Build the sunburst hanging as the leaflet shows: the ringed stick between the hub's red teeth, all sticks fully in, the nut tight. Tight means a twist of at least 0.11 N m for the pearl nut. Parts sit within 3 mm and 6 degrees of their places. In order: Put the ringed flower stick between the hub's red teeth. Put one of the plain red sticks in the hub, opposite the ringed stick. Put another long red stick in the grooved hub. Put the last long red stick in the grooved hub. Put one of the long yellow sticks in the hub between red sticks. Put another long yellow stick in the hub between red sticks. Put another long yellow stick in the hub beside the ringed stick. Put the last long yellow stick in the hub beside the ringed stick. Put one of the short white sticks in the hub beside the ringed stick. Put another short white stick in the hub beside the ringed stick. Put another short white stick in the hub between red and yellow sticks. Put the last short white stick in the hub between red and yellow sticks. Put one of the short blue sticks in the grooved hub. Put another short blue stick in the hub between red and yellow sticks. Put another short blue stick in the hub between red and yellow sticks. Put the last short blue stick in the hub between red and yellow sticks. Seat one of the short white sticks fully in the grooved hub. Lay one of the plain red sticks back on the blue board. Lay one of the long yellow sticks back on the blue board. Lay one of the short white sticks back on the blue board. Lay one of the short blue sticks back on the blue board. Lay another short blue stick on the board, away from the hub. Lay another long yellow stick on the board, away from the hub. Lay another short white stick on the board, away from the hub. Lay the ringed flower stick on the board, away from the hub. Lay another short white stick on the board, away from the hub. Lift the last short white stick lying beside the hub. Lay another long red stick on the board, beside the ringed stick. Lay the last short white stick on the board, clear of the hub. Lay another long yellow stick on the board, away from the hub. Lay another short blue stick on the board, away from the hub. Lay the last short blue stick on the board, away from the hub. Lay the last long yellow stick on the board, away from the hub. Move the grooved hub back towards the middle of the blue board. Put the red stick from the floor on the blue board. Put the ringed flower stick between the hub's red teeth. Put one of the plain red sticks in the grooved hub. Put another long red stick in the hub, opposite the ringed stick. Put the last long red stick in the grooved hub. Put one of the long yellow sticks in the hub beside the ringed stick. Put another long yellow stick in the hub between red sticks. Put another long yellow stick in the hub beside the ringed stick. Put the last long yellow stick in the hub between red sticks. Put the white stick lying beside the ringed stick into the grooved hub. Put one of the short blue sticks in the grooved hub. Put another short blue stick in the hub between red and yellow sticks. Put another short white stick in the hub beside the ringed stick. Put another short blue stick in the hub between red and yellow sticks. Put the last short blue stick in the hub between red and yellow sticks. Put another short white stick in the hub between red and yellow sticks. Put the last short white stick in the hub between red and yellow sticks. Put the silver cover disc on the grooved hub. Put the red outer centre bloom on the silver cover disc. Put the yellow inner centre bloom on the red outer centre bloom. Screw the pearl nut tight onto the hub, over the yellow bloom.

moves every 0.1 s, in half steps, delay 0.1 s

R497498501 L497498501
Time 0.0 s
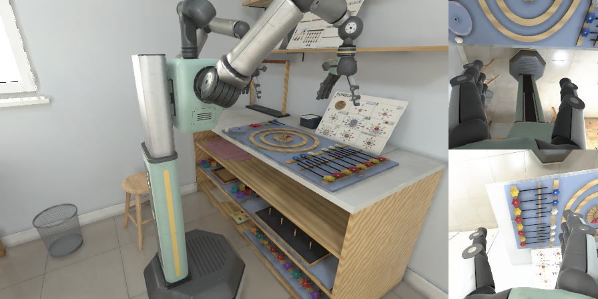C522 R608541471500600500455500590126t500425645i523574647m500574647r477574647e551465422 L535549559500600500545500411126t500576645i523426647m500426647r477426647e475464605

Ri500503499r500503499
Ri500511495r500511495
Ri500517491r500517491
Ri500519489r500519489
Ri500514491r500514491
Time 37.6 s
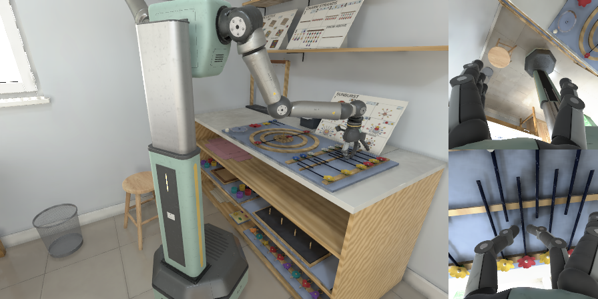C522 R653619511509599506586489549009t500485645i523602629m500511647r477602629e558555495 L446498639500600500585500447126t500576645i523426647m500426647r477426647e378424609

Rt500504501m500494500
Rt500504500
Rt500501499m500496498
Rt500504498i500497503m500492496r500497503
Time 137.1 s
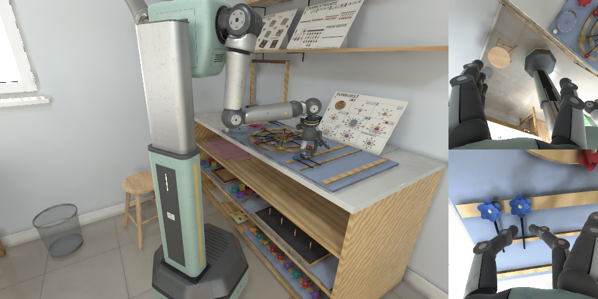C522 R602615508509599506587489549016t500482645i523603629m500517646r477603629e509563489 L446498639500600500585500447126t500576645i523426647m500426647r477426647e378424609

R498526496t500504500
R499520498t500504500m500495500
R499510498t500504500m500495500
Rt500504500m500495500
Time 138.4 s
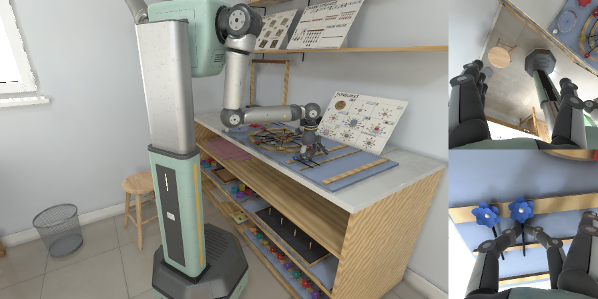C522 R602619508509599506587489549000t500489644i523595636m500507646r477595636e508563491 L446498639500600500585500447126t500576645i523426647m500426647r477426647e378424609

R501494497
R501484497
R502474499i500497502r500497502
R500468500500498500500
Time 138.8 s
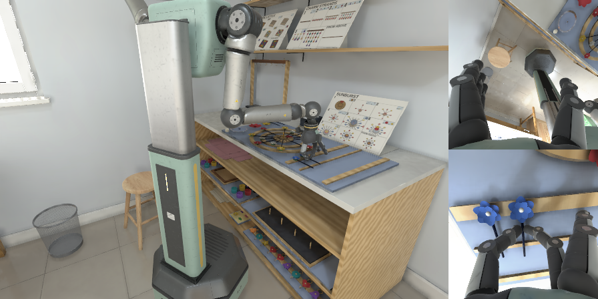C522 R603615508509599506587489549000t500489645i523589640m500507646r477589640e509563490 L446498639500600500585500447126t500576645i523426647m500426647r477426647e378424609

R498468505500490500500
R497470513500478500500
R496478522500464500500
R496488531503452501500
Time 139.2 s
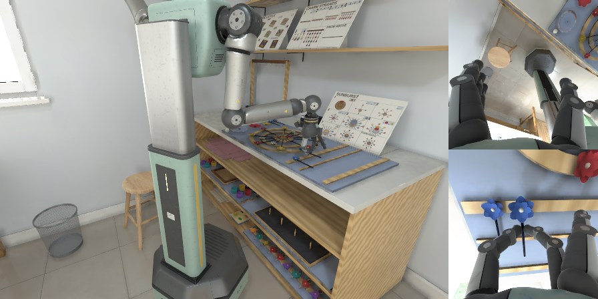C522 R602610512508599507574489566000t500489645i523588641m500507646r477588641e509563488 L446498639500600500585500447126t500576645i523426647m500426647r477426647e378424609

R494494541503436501500
R491498549500424500500
R489500555500416500500
R489500555503414501500
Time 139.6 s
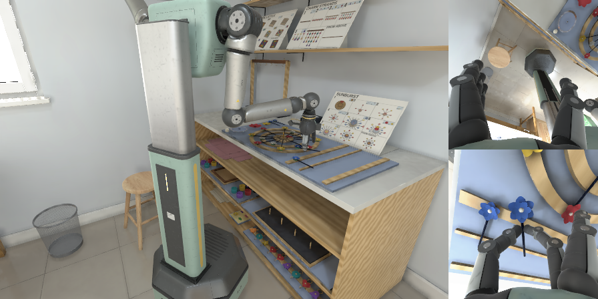C522 R600610522504599510533489594000t500489645i523588641m500507646r477588641e510563495 L446498639500600500585500447126t500576645i523426647m500426647r477426647e378424609

R490500556503412501500
R490498556501412502500
R489498557501412502500
R490500556503414501500
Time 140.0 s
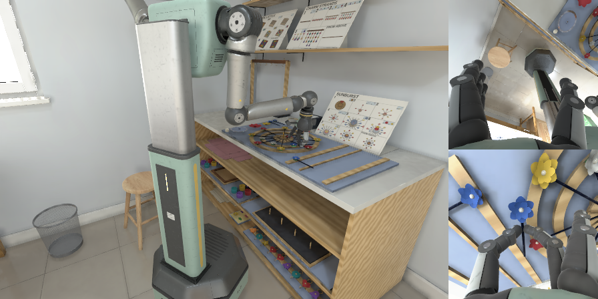C522 R597609535496599510466489594000t500489645i523588641m500507646r477588641e514563502 L446498639500600500585500447126t500576645i523426647m500426647r477426647e378424609

R491500558503412501500e525498523
R490498559503412501500
R490500556502412499500
R490500556502414499500
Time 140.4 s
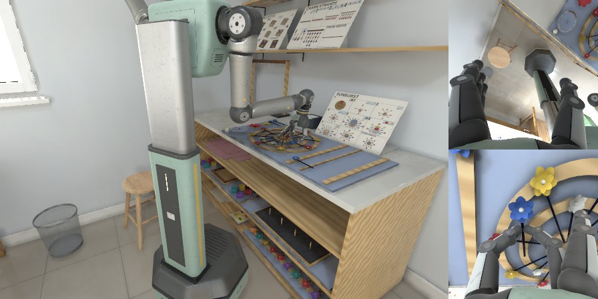C522 R595610549490599505411489544000t500489645i523588641m500507646r477588641e519562507 L446498639500600500585500447126t500576645i523426647m500426647r477426647e378424609

R490504552501422502500
R491508545501432502500
R493512535503444501500
R495516525503460501500
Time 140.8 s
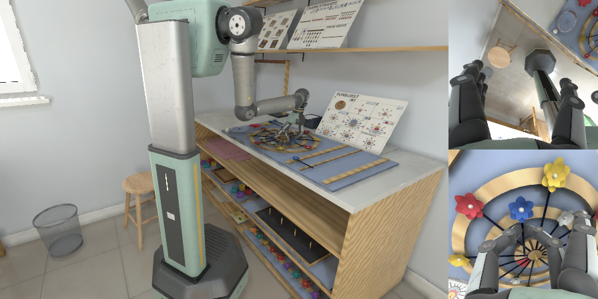C522 R593612558488599500401488502000t500489645i523588641m500507646r477588641e524561512 L446498639500600500585500447126t500576645i523426647m500426647r477426647e378424609

R496514515502474499500
R498508505502486499500
R498504501
hold
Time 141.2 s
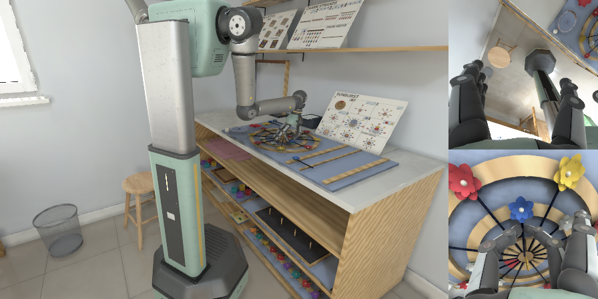C522 R593614561488599499401488488000t500489645i523588641m500507646r477588641e525561512 L446498639500600500585500447126t500576645i523426647m500426647r477426647e378424609

R499498498500500500500
hold
Ri500502499r500502499
R501500497
hold
Ri500502499r500502499
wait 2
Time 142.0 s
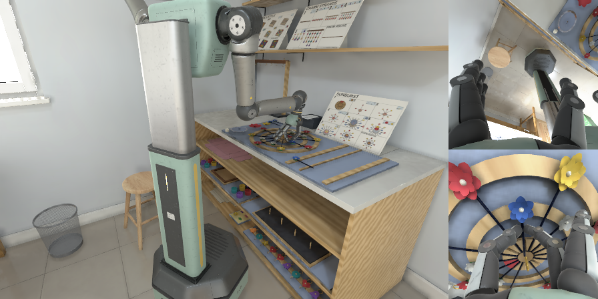C522 R593614560488599499401488488000t500489645i523590639m500507646r477590639e526561512 L446498639500600500585500447126t500576645i523426647m500426647r477426647e378424609

hold
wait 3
R497506499500498500500
R496516500
R497518499500498500500
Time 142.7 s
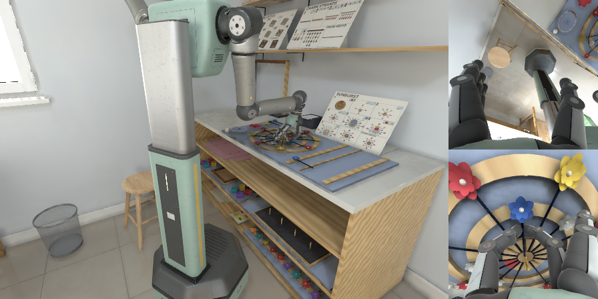C522 R592615561488599499401488488000t500489645i523591638m500507646r477591638e526561511 L446498639500600500585500447126t500576645i523426647m500426647r477426647e378424609

R501514497
R501510497
R499506498
R499502503
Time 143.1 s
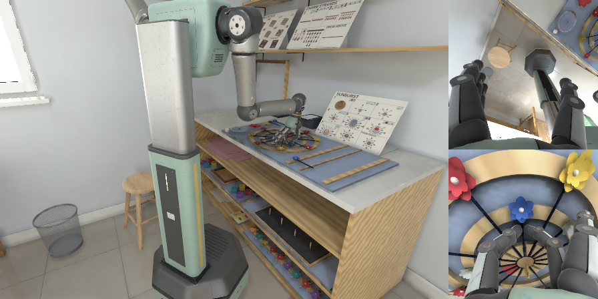C522 R592618561488599498402488487000t500489645i523591638m500507646r477591638e526562510 L446498639500600500585500447126t500576645i523426647m500426647r477426647e378424609

R498500505
hold
hold
hold
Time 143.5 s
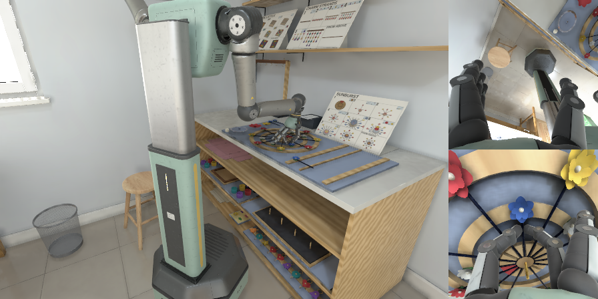C522 R592618562488599499402488487000t500489645i523591638m500507646r477591638e527562510 L446498639500600500585500447126t500576645i523426647m500426647r477426647e378424609

R501498502500498500500
hold
R501500502
hold
